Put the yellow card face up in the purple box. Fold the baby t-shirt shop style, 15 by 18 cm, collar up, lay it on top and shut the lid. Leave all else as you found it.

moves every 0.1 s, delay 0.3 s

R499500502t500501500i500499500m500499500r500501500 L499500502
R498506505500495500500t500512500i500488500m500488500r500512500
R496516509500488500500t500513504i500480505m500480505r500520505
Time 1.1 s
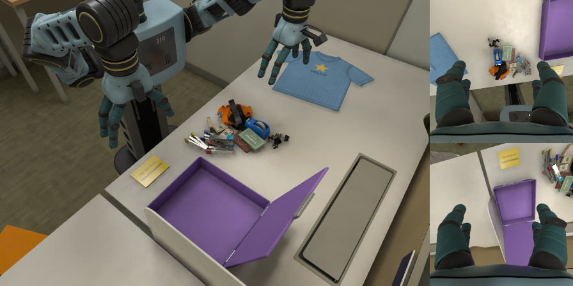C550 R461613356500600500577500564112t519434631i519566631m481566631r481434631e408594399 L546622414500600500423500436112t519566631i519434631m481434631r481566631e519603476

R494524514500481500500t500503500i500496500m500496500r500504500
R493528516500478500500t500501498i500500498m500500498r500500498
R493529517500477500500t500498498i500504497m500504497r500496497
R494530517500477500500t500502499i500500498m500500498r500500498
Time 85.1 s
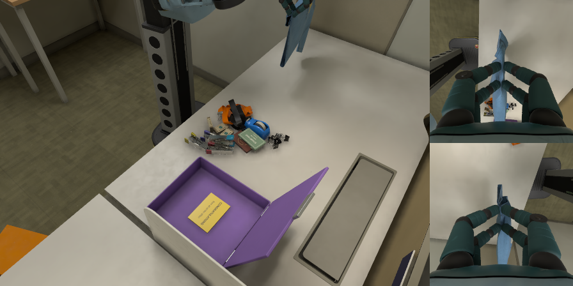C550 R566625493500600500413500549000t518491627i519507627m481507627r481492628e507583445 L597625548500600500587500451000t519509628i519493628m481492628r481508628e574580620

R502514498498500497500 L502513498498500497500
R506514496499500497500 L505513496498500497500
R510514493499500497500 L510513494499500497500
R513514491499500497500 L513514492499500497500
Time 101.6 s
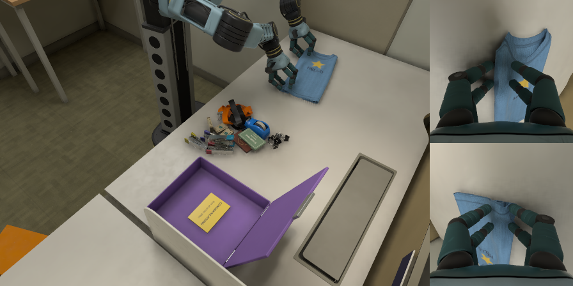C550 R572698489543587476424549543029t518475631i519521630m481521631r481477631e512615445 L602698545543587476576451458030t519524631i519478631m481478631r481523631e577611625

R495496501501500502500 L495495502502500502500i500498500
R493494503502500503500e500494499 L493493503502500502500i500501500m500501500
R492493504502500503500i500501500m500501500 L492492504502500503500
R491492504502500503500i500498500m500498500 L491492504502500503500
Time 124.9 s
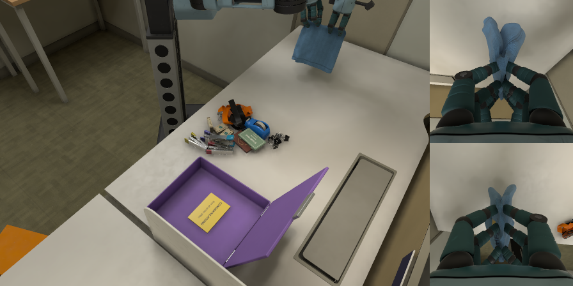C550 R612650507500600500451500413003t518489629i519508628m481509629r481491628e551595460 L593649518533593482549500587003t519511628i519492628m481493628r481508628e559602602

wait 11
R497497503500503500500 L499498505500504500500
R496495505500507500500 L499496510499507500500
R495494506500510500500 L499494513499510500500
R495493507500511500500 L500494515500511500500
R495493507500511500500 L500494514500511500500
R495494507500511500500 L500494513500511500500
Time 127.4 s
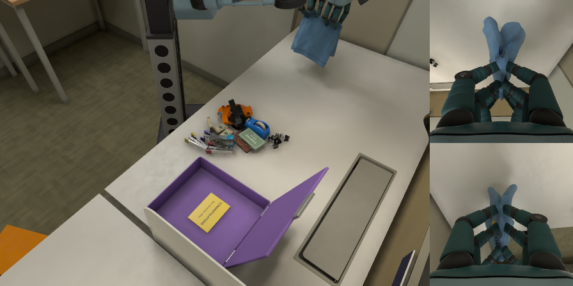C550 R609646512500600500428500431003t518489629i519508628m481508629r481491628e551592461 L594645527526593473572500569003t519510628i519492628m481493628r481508628e559603615

R494494507500511500500 L501494513500511500500
R494494507500512500500 L501494512500511500500
R494494508500512500500 L501494512500511500500
R493494508500511500500 L501494512500511500500e498497509
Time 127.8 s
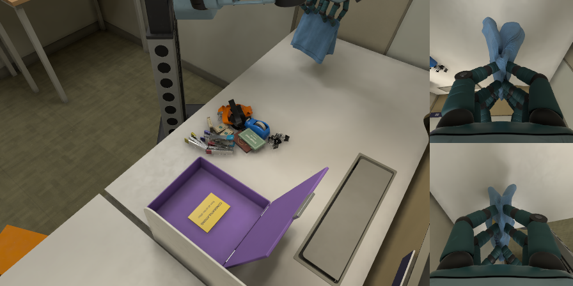C550 R607644514500600500420500441002t518490629i519508628m481508629r481491628e551591462 L594643531522593470581500559003t519510628i519492628m481493628r481508628e558603620

R493494508500511500500 L501494512500511500500
R493493508500511500500 L501493511500512500500
R494493508500511500500 L501494511500512500500
R494494508500511500500 L501494511500511499500
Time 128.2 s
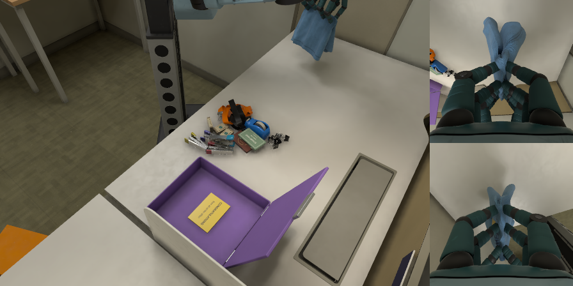C550 R605642516500600500412500452002t518490629i519508628m481508629r481491628e551589462 L595641535518593467588500548003t519510628i519491628m481493628r481508628e557603624

R493494507500511500500 L501494511500511500500r500467475
R493494507500511500500 L502494512500511500500
R493494508500511501500 L502494511500511500500
R493494508500511501500 L501494511500511500500
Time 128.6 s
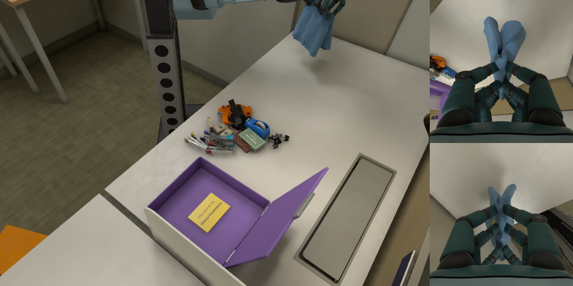C550 R604640519500600500407500464002t518490629i519508628m481508629r481491628e551588463 L596639539513593465594500535002t519510628i519491628m481493628r481508628e557603627

R493494508500511500500 L501494510500511500500
R493494508500511500500 L501494511501511500500
R493494509500512500500 L502494510500511500500
R493494509500512500500 L502494510500511499500
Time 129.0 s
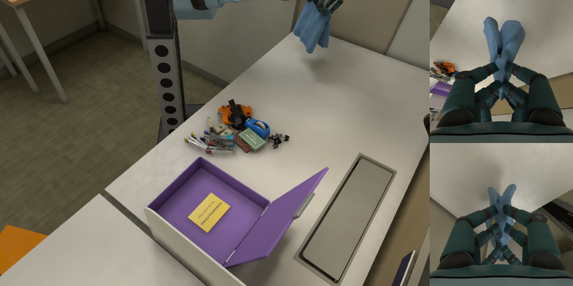C550 R602638522499600500403499477002t518490629i519508628m481508629r481491628e551587464 L597637543509593463597500523002t519510628i519491628m481493628r481508628e556603629

R493494509500511500500 L502494510500511500500
R494494508500510500500 L501494509500511500500
R495495506500507500500 L500496506
hold
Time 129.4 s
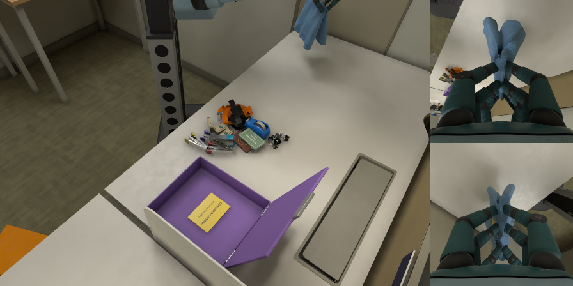C550 R600636525500600500401500490002t518490629i519508628m481508629r481491628e551586466 L597635546504593462599500510002t519510628i519491628m481493628r481508628e556603630

Lr500467475
L499499500
Lm500533474
hold
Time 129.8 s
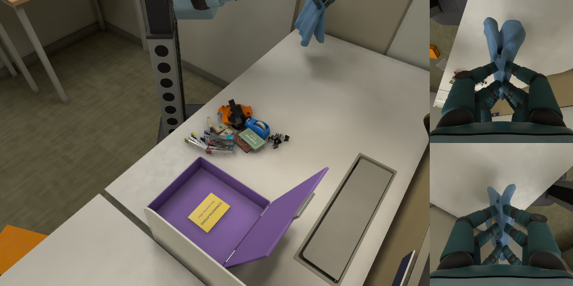C550 R598635527500600500400500499002t518490629i519508628m481508629r481491628e551585467 L598634548500593462600500501002t520510628i519491628m481493628r481507628e556603630

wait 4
B500498499
B499493495
B498485488
L498499497501501499500 B496477482
B495469476
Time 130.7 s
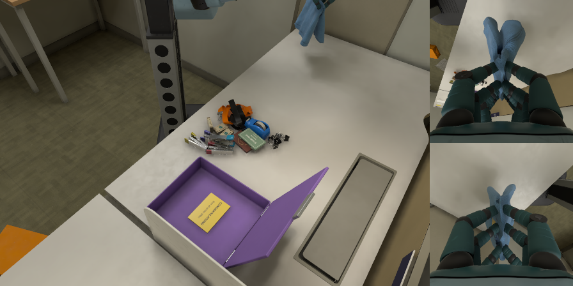C550 R598635526500600500400500500002t518490629i519508628m481508629r481491628e551585466 L598634548500593462600500500002t520510628i519491628m481493628r481507628e556603630

B494462471
B493456466
L499500499 B491450461
B490445457
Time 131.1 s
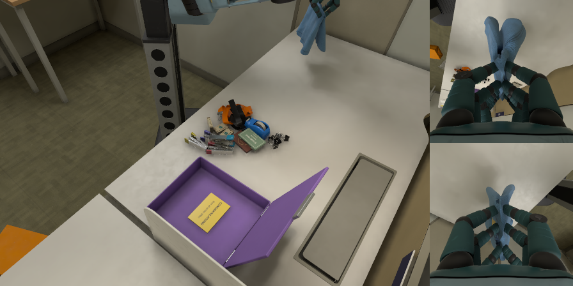C550 R595635508500600500400500506002t518490629i519508628m481508629r481491628e545585453 L596634529498593463600500494002t520510628i519491628m481493628r481507628e558603616

B489441454
L497499498500500500500 B488438451
B488435449
L498499500i500535474 B487433447
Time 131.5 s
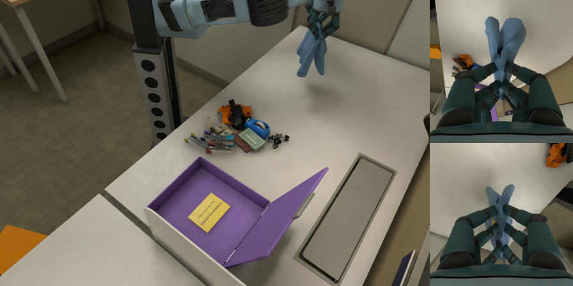C550 R584635471499600500402499518002t518490628i519508628m481508628r481491628e529585425 L588634492493593463598500482002t520509628i519491628m481493628r481507628e561603585

B487432447
B487432447
B488434448
B488436450
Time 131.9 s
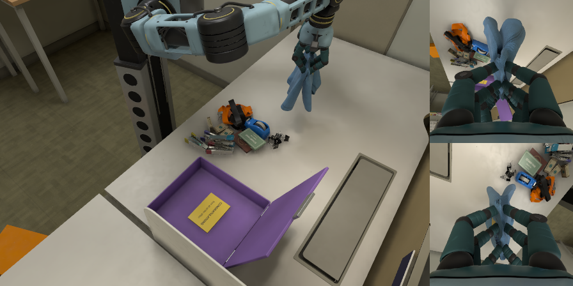C550 R564635426499600500405499533002t518490628i519508628m481508628r481491628e503584390 L571634446487593465594500467002t520509628i519491628m481493628r481507628e559603543

B489439452
B489442455
B490447459
B492452463
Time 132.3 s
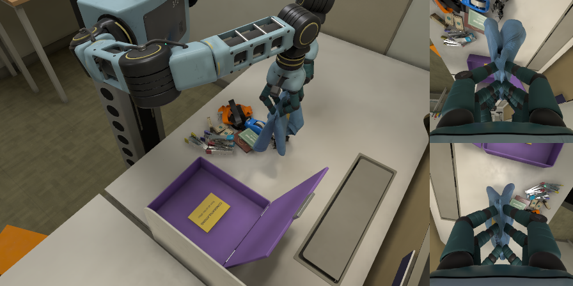C550 R538635385500600500412500547002t517490628i519508628m481508628r481491628e472584358 L548634404482593467588500452002t520509628i519491629m481493628r481507628e551603501

B493459467
B494466473
B496473479
B497480485
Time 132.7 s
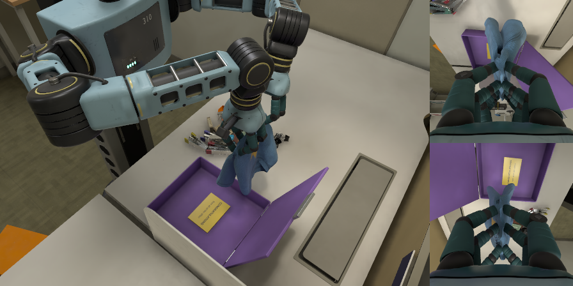C550 R512635356500600500418500557001t518490628i519508628m481508628r481491628e442585336 L524634373479593470582500442002t520509628i519491629m481493628r481507628e539603468

B498488490
hold
hold
hold
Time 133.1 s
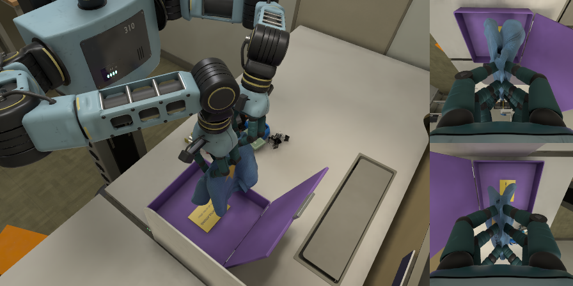C550 R499635343500600500422500562001t518490628i519508628m481508628r481491628e426585327 L512634360477593471578500437002t520509628i519491629m481493628r481507628e531603451

hold
hold
hold
hold
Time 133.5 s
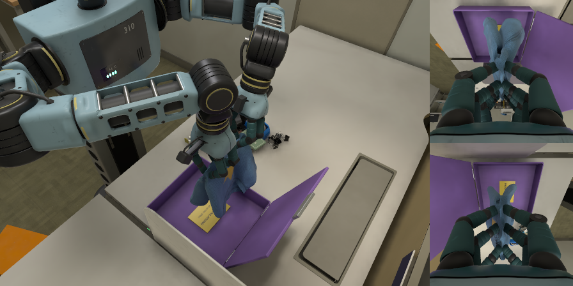C550 R499635343500600500422500562001t518490628i519508628m481508628r481491628e424585326 L512634360476593471578500437002t520509628i519491629m481493628r481507628e531603450

hold
hold
hold
hold
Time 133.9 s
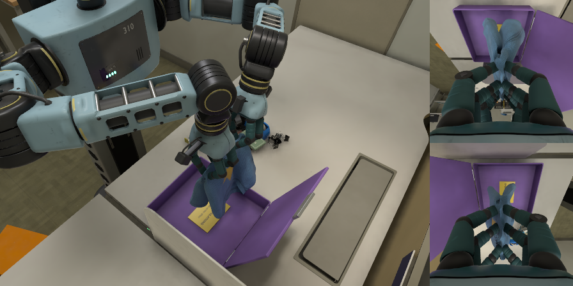C550 R499635343500600500422500562001t518490628i519508628m481508628r481491628e424585326 L512634360477593471578500437002t520509628i519491629m481493628r481507628e531603450

hold
hold
hold
hold
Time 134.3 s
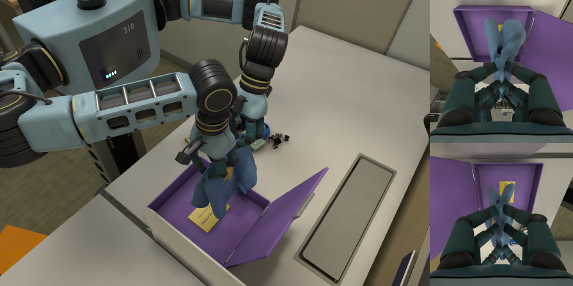C550 R499635343500600500422500562001t518490628i519508628m481508628r481491628e424585326 L512634360477593471578500437002t520509628i519491629m481493628r481507628e531603450

hold
hold
hold
R498503500497500497500 L497503500497500497500
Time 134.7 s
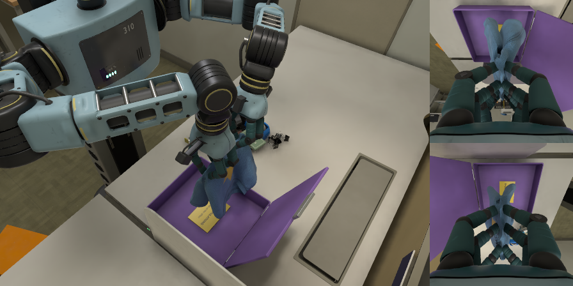C550 R499635343500600500422500562001t518490628i519508628m481508628r481491628e424585326 L512634360477593471578500437002t520509628i519491629m481493628r481507628e531603450

R496506500495500493500 L496506500495500493500
R494509499493500491500 L494509500493500491500
R494509499492500490500 L494509500492500490500
R494509499492500490500 L494510499492500490500
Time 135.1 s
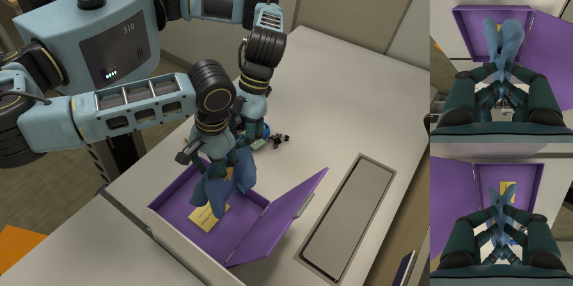C550 R499636343501600499422502562001t518490628i519508628m481508628r481491628e424585326 L512635360478593469578497437002t520509628i519491629m481493628r481507628e531603450

R495509499492500490500 L495510499492501490500
R495510499492500490500 L495510500492501490500
R495510499492500490500 L494510500491501490500
R494510499492500489500 L494510499491500490500
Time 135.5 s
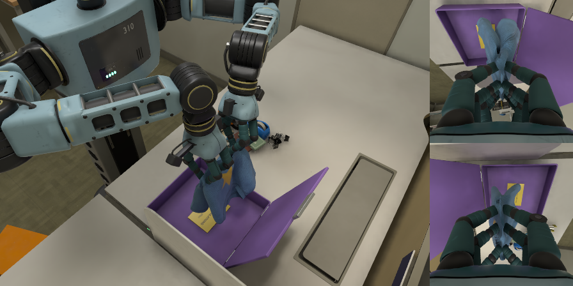C550 R497639342513599489423517561001t518490628i519508628m481508628r481491628e419585323 L510638359489591461577483438002t520509628i519491629m481493628r481507628e532604453

R494509499493501490500 L494510499492500490500
R496510499493501490500 L496510500493500490500
R498510500493500491500 L497510501493500491500
R499510501493500492500 L499510501493500492500
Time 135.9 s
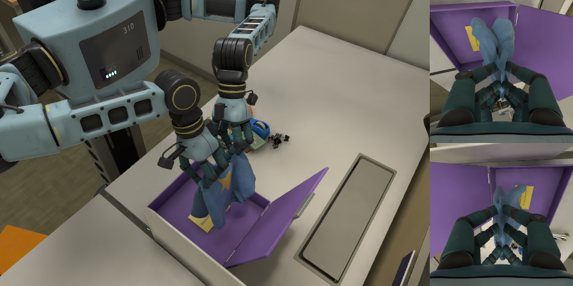C550 R496642341525595480426532559001t518490628i519507628m481508628r481491628e413585321 L509642358500588452573468440002t520509628i519491629m481493628r481507628e533605456

R499510502493500492500 L499510502493500492500
R499510501493500492500 L499511502493500492500
R498510501493500491500 L499510502493500491500
R498510501494500491500 L499510501493500491500
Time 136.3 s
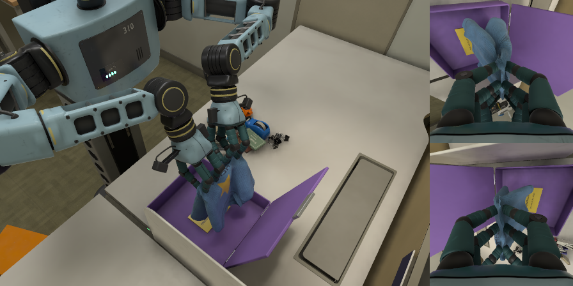C550 R496646341534590472430544556001t518490628i519507628m481508628r481491629e410586320 L508645358509583445569455444002t520510628i519492628m481493628r481507628e533607458

R499510501494500491500e499503499 L499510501493500492500
R499510501494500492500 L498511501494500492500t499476486
R499509501494500492500 L499510501494500492500
R499506501495500495500 L499506501
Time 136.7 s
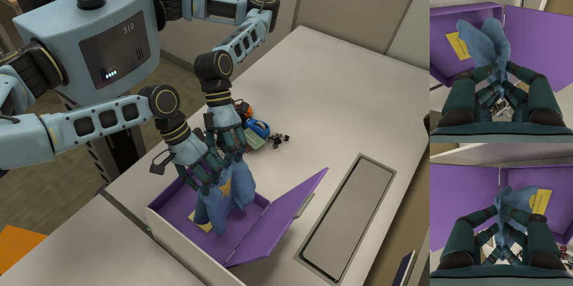C550 R496650341543583465435555552001t518490629i519507628m481508628r481491629e409588319 L508649358517577438564444448002t520510628i519492628m481493628r481507628e534609460

R499503501497500497500 L499503501
L499501501499500499500
hold
hold
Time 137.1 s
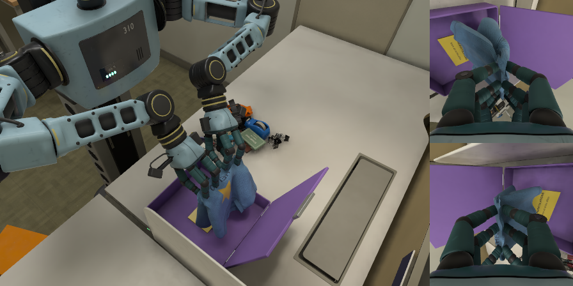C550 R496652340549577460440563548001t518490629i519507628m481508628r481491629e409589319 L508652358522571434560436452002t520510628i519492628m481493628r481507628e534612461

L499499501
hold
hold
hold
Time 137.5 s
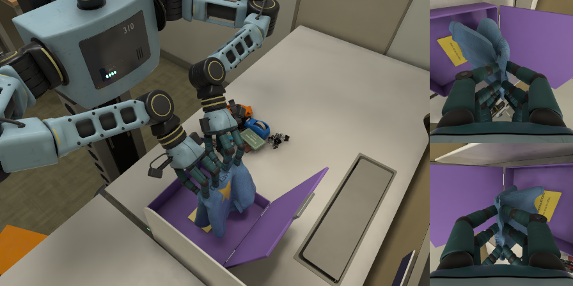C550 R496653341550577460440564548001t518490629i519507628m481508628r481491629e410589318 L508652358523571433560436452002t520510628i519492628m481493628r481507628e534612461

hold
hold
hold
hold
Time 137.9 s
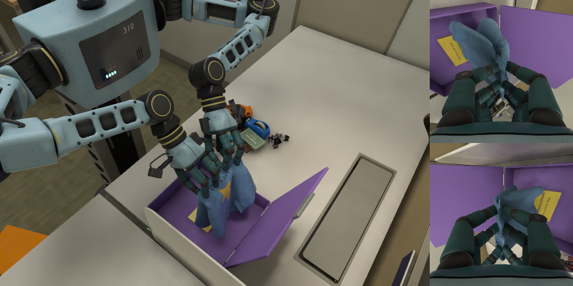C550 R496652341550577460440564548001t518490629i519507628m481508628r481491629e410589318 L508652358523571433560436452002t520510628i519492628m481493628r481507628e534612461

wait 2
R501503500 L501503500
R502507498499500499500 L502507498499500499500
R503510497499500498500 L503510497499500498500
R503511497499500498500 L503511497e500502499
R503511497499500498500 L503512497499500498500
R503511497499500498500 L504511497498500498500
R506508495 L506508495
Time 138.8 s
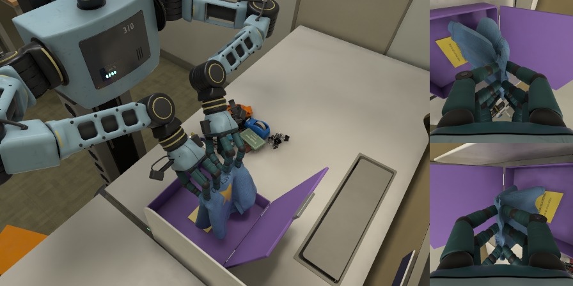C550 R497654340550576459440565548001t518490629i519507628m481508628r481491629e410590318 L509654357523570433559435452002t520510628i519492628m481493628r481507628e534613461

R510504493499500499500 L510504493
R512501491499500499500 L512501491499500499500
R512500490499500499500 L513500491
R512500490499500499500 L512500491499500499500
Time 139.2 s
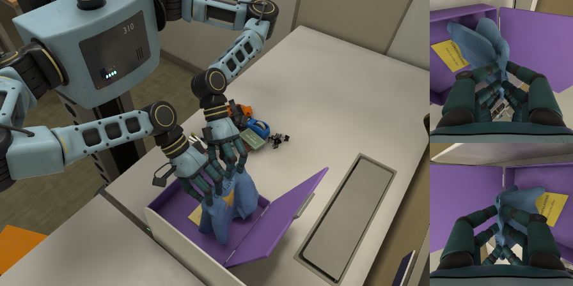C550 R498658338552575459442566547001t518490629i519507628m481507628r481491629e411593318 L511658355525569432558433453002t520510628i519492628m481493628r481507628e533615460

R512500491499500499500e506499502 L512500491499500499500
R512500490e506499502 L512500490
R512500491499500499500e506500502 L513500490499500498500
R512501490499500498500e506501502 L512500490
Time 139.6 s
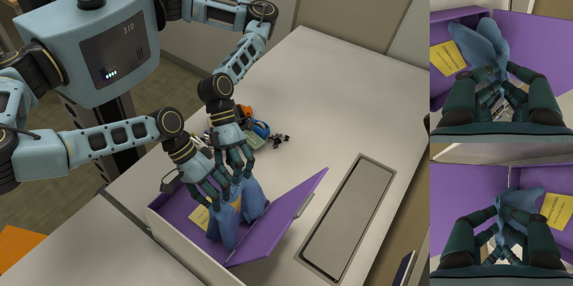C550 R503659335552574458442567546001t518490629i519507628m481507628r481491629e413594318 L515658352525568431557432454002t520510628i519492628m481493628r481507628e533615459

R512501490e506501502 L513500491
R513500490e507503502 L512500491499500499500
R512500491499500499500 L512500491
R508499494 L508500494
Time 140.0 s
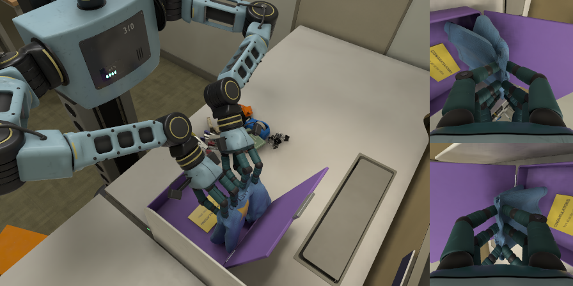C550 R507659331553573457443568546001t518490629i519507628m481507628r481491629e415593319 L520659348526567431556431454002t520510628i519492628m481493628r481507628e533615457

hold
hold
hold
hold
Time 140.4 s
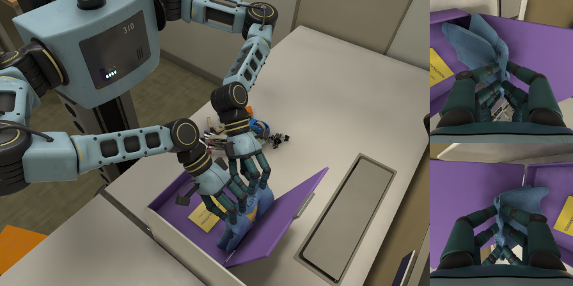C550 R511660328554572457444569545001t518490629i519507628m481507628r481491629e417594320 L524659345526567431556431455002t520510628i519492628m481493628r481507628e532615456

hold
hold
hold
hold
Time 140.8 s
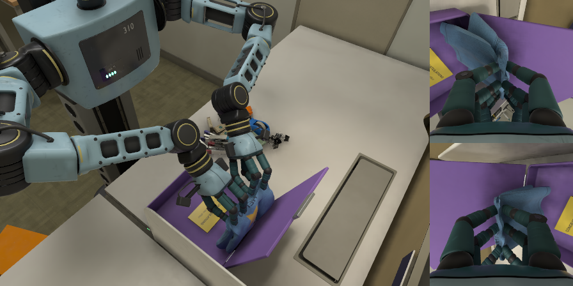C550 R512659328554572457444569545001t518490629i519507628m481507628r481491629e417594320 L524659345526567430556431455002t520510628i519492628m481493628r481507628e532615456

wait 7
R501502499 L501501499
R503504498 L503504498
R504505496 L504505496
R504505496 L504506496
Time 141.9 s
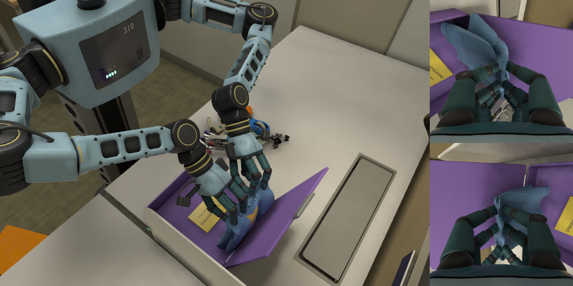C550 R512660328554572457444569545001t518490629i519507628m481507628r481491629e417594320 L524659345526567430556431455002t520510628i519492628m481493628r481507628e532615456

R504505496 L504506496
R503506497 L503506497
R499506500500500500500 L499505501500500500500
R494506504501500501500 L494505505501500501500
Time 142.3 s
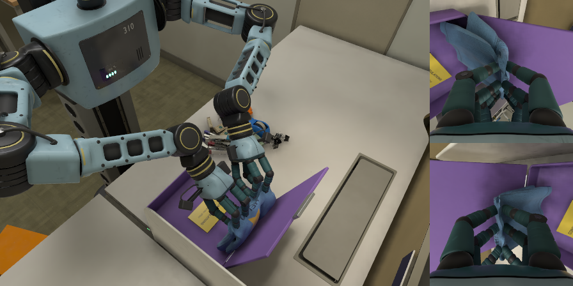C550 R513661326554572457444569545001t518490629i519507628m481507628r481491629e418595320 L525661343526567430556431455002t520510628i519492628m481493628r481507628e532616455

R490505507502500502500 L491505508501500502500
R489505509502500502500 L489505508502500502500
R489505509502500502500 L489505508502500502500
R490505509502500502500 L490505509502500502500
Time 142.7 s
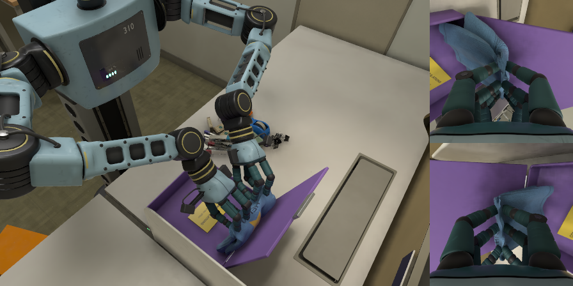C550 R513664326554573457443569545001t518490629i519507628m481507628r481491629e418596320 L526663343526567431556431455002t520510628i519492628m481493628r481507628e531617455

R490505508502500503500 L490505509502500502500e501498502
R489505509 L490505509502500502500
R489504509502500503500 L489505509502500502500
R489504509e499498500 L489505509502501502500
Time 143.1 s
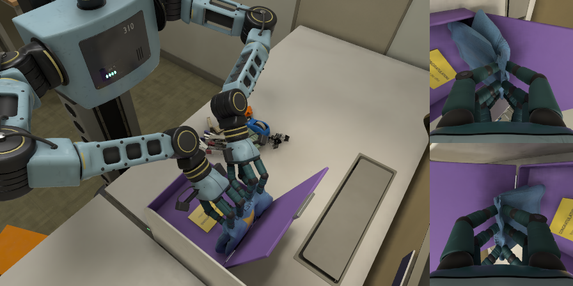C550 R510666329552575459442566547001t518490629i519507628m481507628r481491629e417597319 L522665346524569432558433453002t520510628i519492628m481493628r481507628e532618456

R489504509502500502500 L489505509502501503500
R489505509502500502500 L489505509502500503500
R489506509502500503500 L489506509502500503500
R489508509502500503500 L489507509503500503500
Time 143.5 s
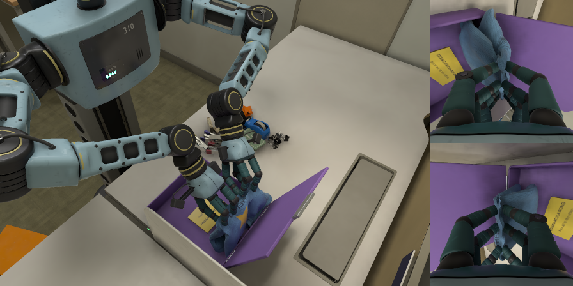C550 R506667331549578461440563549001t518490629i519507628m481508628r481491629e416597319 L519667349523571434560436452002t520510628i519492628m481493628r481507628e532618456

R488508509503500504500 L489508509503500503500
R488509509503500504500 L489508510503500503500
R488509510503500504500 L488509510503500503500
R488509510502500503500 L488509510503500503500
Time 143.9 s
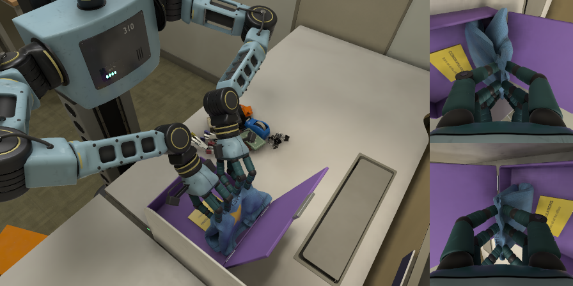C550 R503670334547580462438560550001t518490629i519507628m481508628r481491629e416597319 L515669351520574435562440450002t520510628i519492628m481493628r481507628e532618457

R488508509503500503500 L489509509503500503500
R488508509503500503500 L489508509502500503500
R489508509503500504500 L489508509502500503500
R490509509502500504500 L490508509503500504500
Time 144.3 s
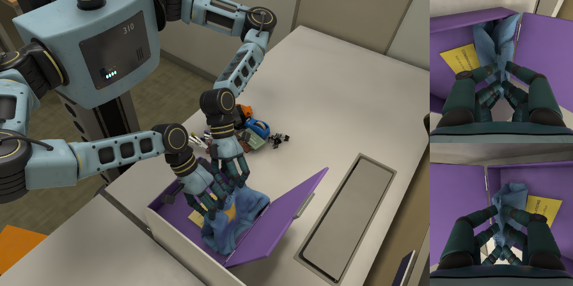C550 R499673338544583465435556552001t518490629i519507628m481508628r481491629e415598318 L511672355517577438564444448002t520510628i519492628m481493628r481507628e532620458

R491508508502500503500e501500500 L491508508503500504500
R491508508503500503500 L491508508503500503500
R490508508503500503500 L490508508502501503500
R490508508503500503500 L490508508502501503500e499501499
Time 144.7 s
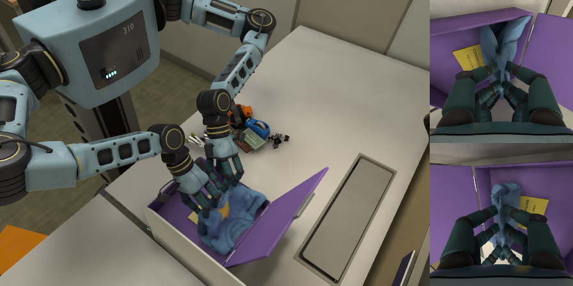C550 R495676340540586468433551553001t518490629i519507628m481508628r481491629e415599318 L508675357514579440566448446002t520510628i519492628m481493628r481507628e532621459

R490508508502500503500 L490508508503500503500
R491508507502500503500 L491508507503500503500
R491509507502500504500 L491509507503500503500
R491508507503500503500 L491508507502500503500
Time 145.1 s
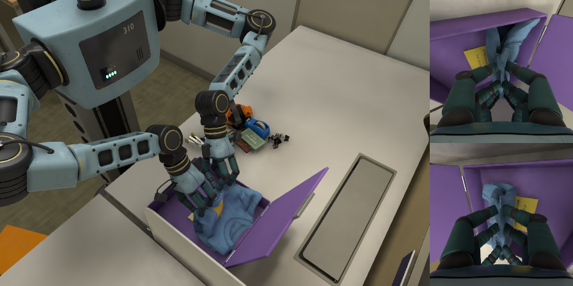C550 R492679343537588471431547555001t518490629i519507628m481508628r481491629e415600318 L505678360511581443568452445002t520510628i519492629m481493628r481507628e532622460

R493505506502500502500 L494505506
L497502504501500501500
hold
L499500501
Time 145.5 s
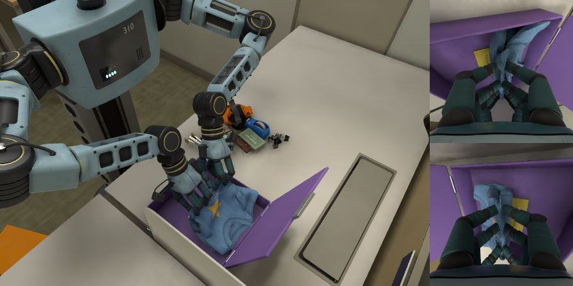C550 R489682345534590473429543556001t518490629i519507628m481508628r481491629e415601318 L502681362508584446570456443002t520510628i519492629m481493628r481507628e531623459

hold
hold
R503494498498501499500 L503493498498501499500
R507487495497501499500 L506487495496501499500
R509482493495501498500 L509482493495501498500
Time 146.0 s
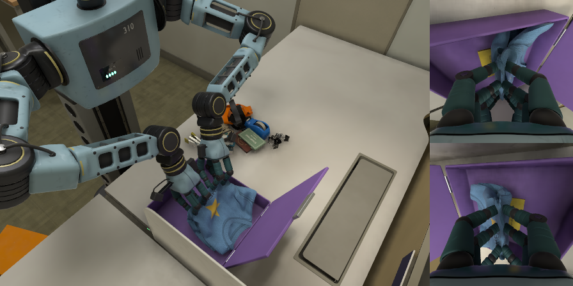C550 R488683346533591474429542557001t518490629i519507628m481508628r481491629e415601318 L501682363507584446570458443002t520510628i519492629m481493628r481507628e531623460

R510481492495501498500 L510481493495501498500
R510481492494502497500 L510480493495501497500
R510481492495502497500 L510480493494502497500
R510481492494502497500e505489503 L509481493494502497500
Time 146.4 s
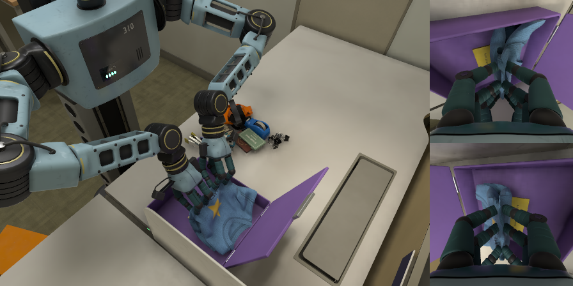C550 R490680345534590471430544556001t518490629i519507628m481508628r481491629e415600318 L502679361507582443569455444002t520510628i519492629m481493628r481507628e532622460

R510481492495501497500 L509481493494502498500
R509482492494502497500 L509482492495501497500
R508483491494502497500 L508483492495501497500
R507484490494502497500 L507484491494501497500e501493499
